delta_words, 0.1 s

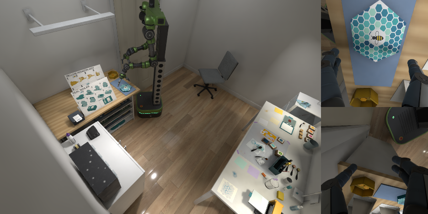R -394 1317 1932, -13 98 -12, 94 8 -33, 80, tips 0 -50 145, 12 48 147, -12 48 146. L -364 1340 1533, 1 100 2, -69 2 -72, 126, tips 0 85 139, 12 -84 141, -12 -84 141. Base. Camera 2278, 7 76 65, 100 -10 0

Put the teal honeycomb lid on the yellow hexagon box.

R right 0 open 1t500500500i500500500m500500500 L right 25 down 10 near 28 tipnear 1 ccw 3t500500500i500501500m500500500 B500500500
